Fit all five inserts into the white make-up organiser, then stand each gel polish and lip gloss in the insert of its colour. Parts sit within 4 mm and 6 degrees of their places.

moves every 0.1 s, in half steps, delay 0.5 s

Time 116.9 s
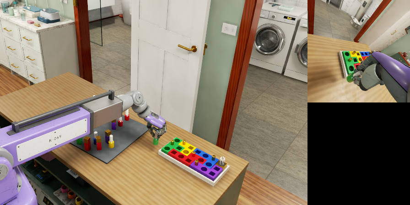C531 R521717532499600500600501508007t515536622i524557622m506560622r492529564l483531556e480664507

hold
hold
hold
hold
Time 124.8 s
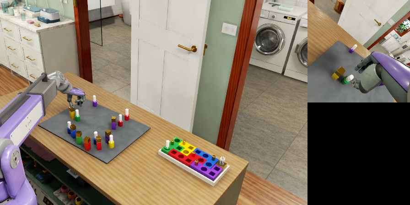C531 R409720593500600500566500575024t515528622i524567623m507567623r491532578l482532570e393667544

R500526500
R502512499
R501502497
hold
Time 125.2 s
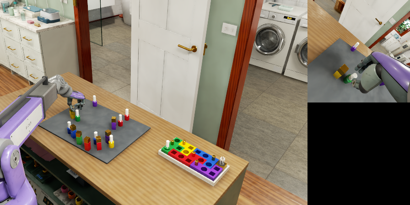C531 R408729593500600500566500575024t515528622i524567623m507567623r491532578l482532570e392674544

hold
hold
Rt500503500i500496500m500497500
Rt500505500i500495500m500495500
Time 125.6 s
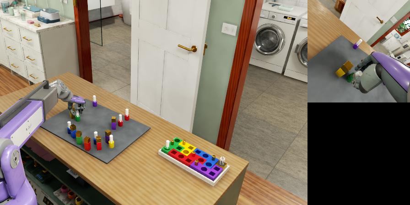C531 R408732593500600500566500575024t515528622i524567623m507567623r491532578l482532570e392678544

Rt500505500i500494499
Rt500504500i500495499m500495500
Rt500504500m500495500
Rt500504500m500495500
Rt500500499i500503501m499500500
Rt500506497i499501500m500498498l501500500
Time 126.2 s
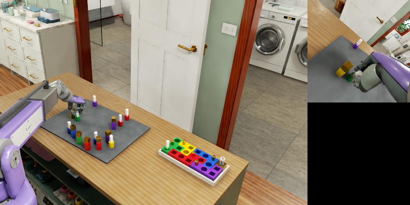C531 R408732593500600500566500575015t515532622i524562623m506563623r491532578l482532570e392678544

Rt501511495i499497499m500495497r500499496l501499497
Rt500507498i499498499m500496498l502499496
R502490499t500507498i500497499m499495498r500499496
R502476499t500507498m499494498r500499496l502500496
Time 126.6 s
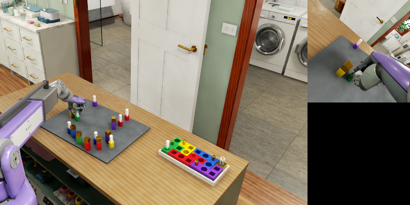C531 R408732593500600500566500575011t515534622i524560622m506560623r491532578l482532570e392677544

R511454495r500499496l501499496
R524430489m500495498r500499496l501499496
R545420485r500499496l501499496
R568424476t500509497i499496500m500494498r500499496
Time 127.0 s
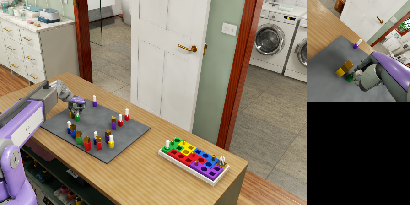C531 R408732593500600500566500575009t516536621i523561622m506560622r492531575l483531566e392677544

R587442471t500510496m500494497r500499496l500500498
R600460467500502500500t500512496i499495499m500493497r500499496
R604476465r500500496l500501499
R605486463499502498500t500513496i499494499m500492497l500501499
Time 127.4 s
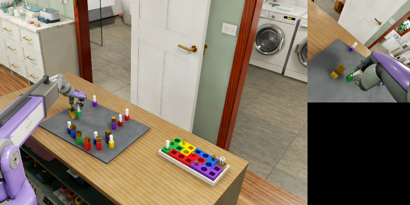C531 R413719591500600500566500575009t516536621i524561622m506559622r492529570l484530561e397667542

R607492465499502498500r500500497l500501499
R607496465
R605498463500504500500
R607498462
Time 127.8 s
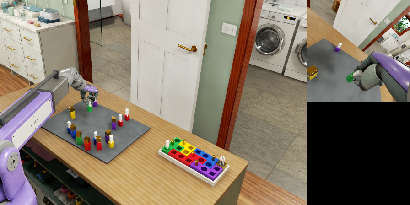C531 R433711585499600500567500575008t516537621i523560622m506559622r492528567l483530558e413659537

R608498464
R607496465502502499500
R605498463
R607498462
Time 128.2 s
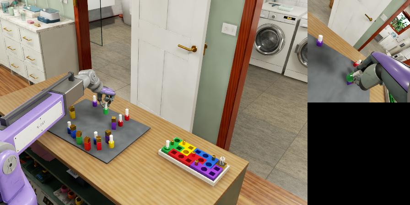C531 R455710578499600500568501574008t515536622i523560622m506559623r492528565l483531557e431658531

R607498462499502498500
R605496463499504498500
R605496463
R607498462
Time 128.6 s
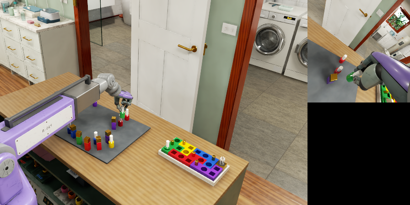C531 R478710571499600500569500573008t515536622i523559622m506559623r492528565l483531557e450658525

R605498463502502499500
R605498463
R605500463499504498500
R607504462
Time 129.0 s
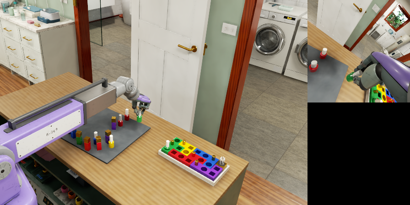C531 R501710563499600500570501572008t515536622i523559622m506559623r492528565l483531557e469658521

R602508466
R592514468502502499500
R570518475
R539520483
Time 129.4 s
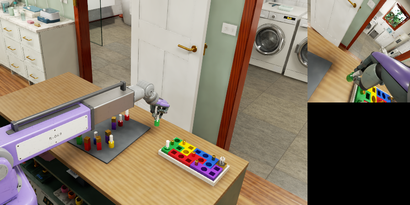C531 R523710556499600500571500570008t515536622i523559622m506559623r492528565l483531557e489659516

R518514491
R504506495t500508497i500497500m499494498r500501498l501500500
R499500498
Rm500494497
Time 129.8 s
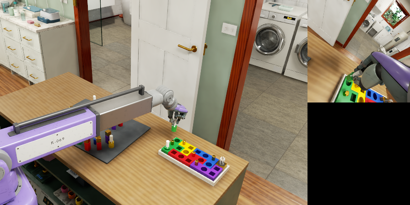C531 R542713550499600500572500570008t515536622i523559622m506559623r492528565l483531557e506662512

hold
hold
hold
hold
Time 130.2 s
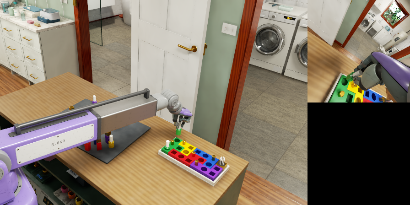C531 R544716549500600500572500569008t515536622i524559622m506559623r492529564l483531556e508664511

hold
R496496498
hold
R499496498
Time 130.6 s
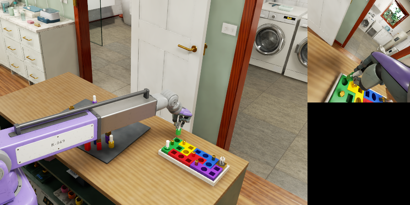C531 R544716549500600500572500569008t515536622i524559622m507559623r492529564l483531556e508664511

hold
R501498497
R498502494499500503500
R500510493499502506500
R500526493500502507500
R498536494
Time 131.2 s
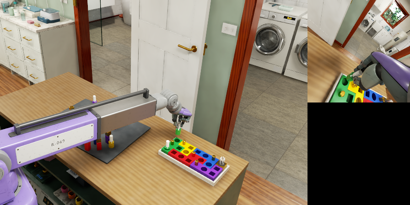C531 R544716550500600500572500569008t515536622i524559622m507559623r492529564l483531556e508664511

R499536496
R499530496
R501526497
R499524498
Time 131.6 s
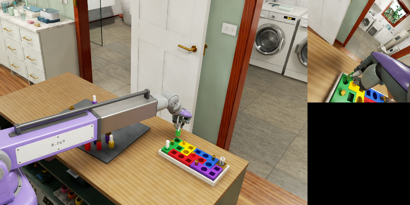C531 R544719549497600499573503569008t515536622i524559622m507559623r492529564l483531556e509666511

R499522498
R499518498
hold
hold
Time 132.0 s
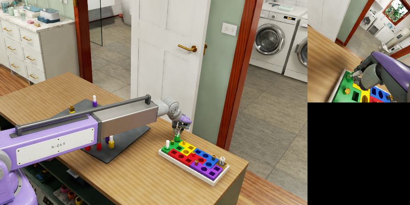C531 R544726548496600500572503569008t515536622i524559622m507559623r492529564l483531556e509672511

hold
Rt500505499i499499500m500497499r500500499
R501498497t500501500i500501500m500501500r500500501
Rt500499500r499500500
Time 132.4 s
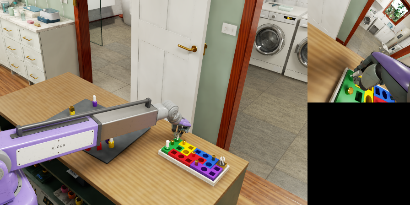C531 R544730549496600500572503569008t515536622i524559622m507559622r492529564l483531556e509676511

Rr500500499
Rt500499499i500501500m500500499r500500499
Rt500499500m500501500
Rt500495500i500506501m500505500r500500501l500500501
Rt500494500i500506500m500507500r499501505l500500502
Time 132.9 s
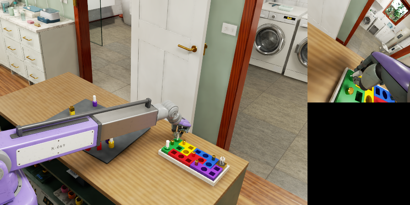C531 R544730548496600500572503569010t515535622i524560622m507560623r493529564l483531556e509676511

Rt500496500m500505500r499501506l500500508
Rt500498500l500499508
Rr500500506l499501509
Rr500500505
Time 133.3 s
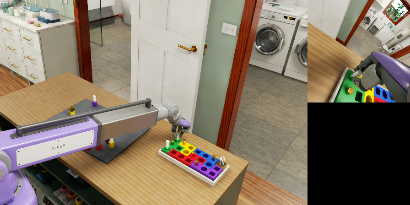C531 R544730548496600500572503569013t515533622i524562623m507561622r493529564l483531556e509676511

R498488497r500501503l500502505
R498474497r500501502
R496462501r499501502l500501502
R490454507500498500500l500501502
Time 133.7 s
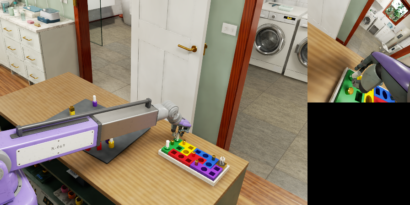C531 R544730548496600500573503569024t515528622i524567623m507567623r492530571l483530563e509676511

R472460519
R446474538500496500500
R426490554500494500500
R414496562501494497500
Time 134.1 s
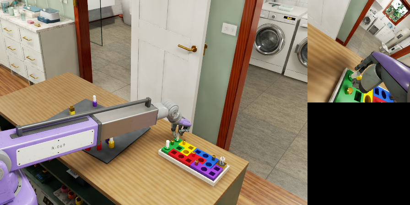C531 R544727548496600500573503569024t515528622i524567623m507567623r492531577l482532569e509672511

R409498565501494497500
R408498568502492499500
R408498568502492499500
R410498567500494500500
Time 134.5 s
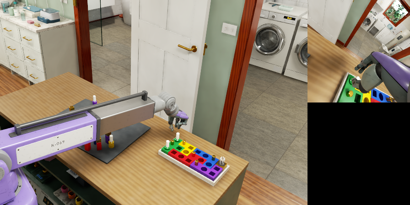C531 R536721554496600499571503570024t515528622i524567623m507567623r491531578l481533570e501667517

R409498565500494500500
R409496565502492499500
R407496566502492499500
R410498567502494499500
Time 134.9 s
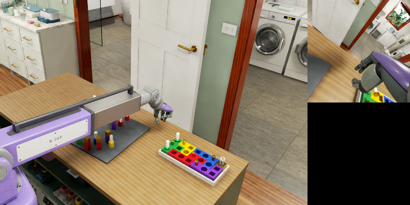C531 R518721569498600499567502574024t515528622i524567623m507567623r491531578l481533570e484668528

R415498564502494499500
R421498558502494499500
R435496546500494500500
R455496530
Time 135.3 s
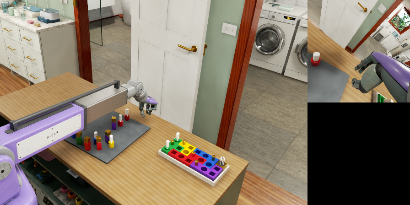C531 R498721583499600499564501577024t515528622i524567623m507567623r491531578l481533570e468668540

R477496516501498502500
hold
hold
hold
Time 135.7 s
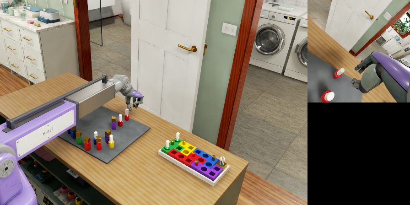C531 R481721597500600500560500580024t515528622i524567623m507567623r491531578l481533570e455668551

R501498497
hold
R501498497
hold
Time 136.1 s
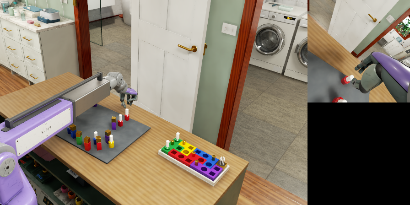C531 R476721600500600500559500581024t515528622i524567623m507567623r491531578l481533570e453668553

hold
R501512497
R499526496502500499500
R498540497
R498544497
R499540498
R501526497
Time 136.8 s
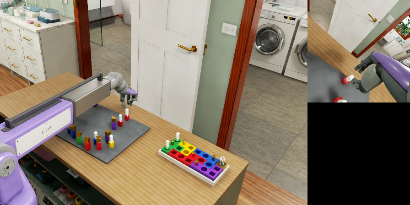C531 R477722600500600500559500581024t515528622i524567623m507567623r491531578l481533570e453669553

R501510497
hold
hold
Rt500502500i500494499m500499500
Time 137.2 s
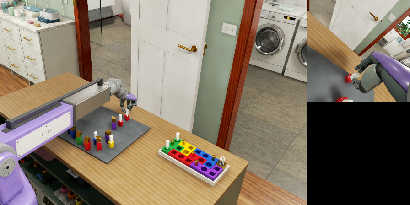C531 R476731600500600500559500581024t515528622i524567623m507567623r491531578l481533570e453677552

Rt500505500i500491498m500496500
Rt500505500i500493499
Rt500505500m500496500
Rt500505500m500496500
Rt500499500i500498500m500496501
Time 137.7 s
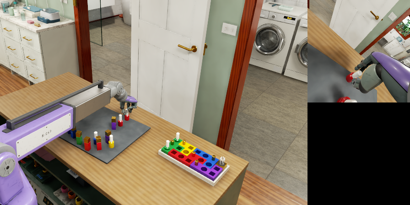C531 R476732600500600500559500581023t515528622i524566623m507567623r491531578l481533570e453678552

Ri499500500m500496500
Rm500495500
Rm500494500
Rt500504499i500499500m500499500
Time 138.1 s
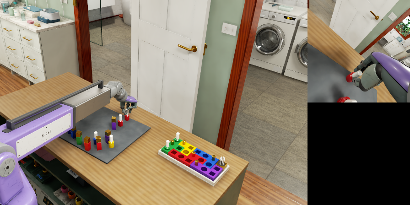C531 R476732600500600500559500581012t515534622i524560622m507561623r491531578l481533570e453678552

Rt501509497i500496499m499499498r500500498l501499499
Rt501510497r501499496l502499496
R499496498m500497498
R501482497i499495499m500496499r500499496l502499496
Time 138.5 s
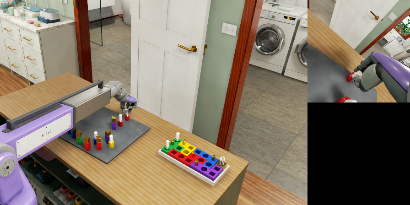C531 R476732600500600500559500581012t515531622i523560622m507556623r491531578l481533570e453678552

R503464493t501509497i498493498m500495498r500499496l501499496
R511440483m500496498r500499496l501499496
R522422471500502500500t501510497m500496498r500499496l501500496
R538422453500504500500r500499496l501500496
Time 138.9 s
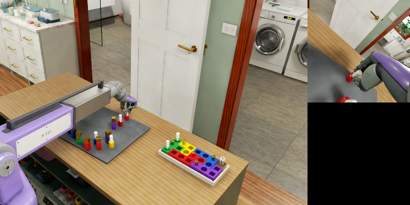C531 R476732600500600500559500581008t515535621i524559622m506557622r492530575l483531567e453678552

R553432436500504500500t501512496i499493498r500499496
R566450422500504500500t501513496i499492498m499495498r500499496l500500498
R572466416500504500500t501514495i499491498m499494498r500500496l500500498
R573480415500506500500
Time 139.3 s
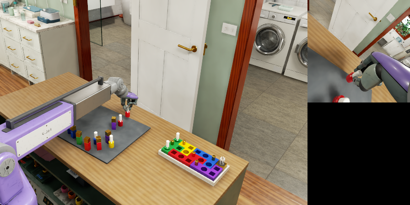C531 R479722597500600500560500580008t515534622i523559622m506556622r492529571l483530562e454669550

R574488412500506500500r500500497l500501499
R572494414500506500500r500500497
R574498412500506500500
R574498412499506498500
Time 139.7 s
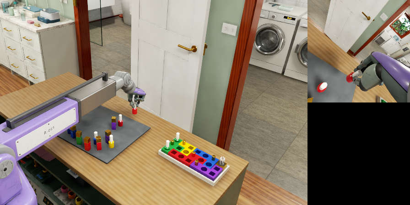C531 R492711583500600500562500578007t515535622i524558622m506555622r492528567l483530558e464660536

R573498411
R573498411500504500500
R576498411500506500500
R574498412500506500500
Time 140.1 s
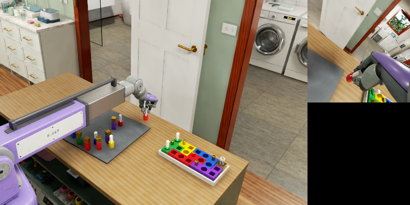C531 R507710565500600501565500576007t515535622i524558622m506555622r492528564l483531556e476659521

R574498412499506498500
R574502412499506498500
R571506415500506500500
R565512421500506500500
